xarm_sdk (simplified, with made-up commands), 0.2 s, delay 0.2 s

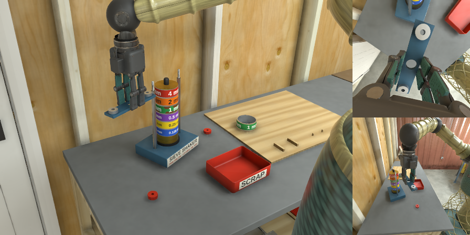R 746 150 304, 0 -1 -100, -90 -43 0, 36. Camera -89 432 718, 78 -40 -48, -46 -89 0
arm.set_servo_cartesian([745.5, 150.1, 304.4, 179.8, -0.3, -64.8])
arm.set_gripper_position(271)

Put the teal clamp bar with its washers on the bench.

arm.set_servo_cartesian([741.9, 155.5, 258.5, 180.0, -0.2, -64.8])
arm.set_gripper_position(196)
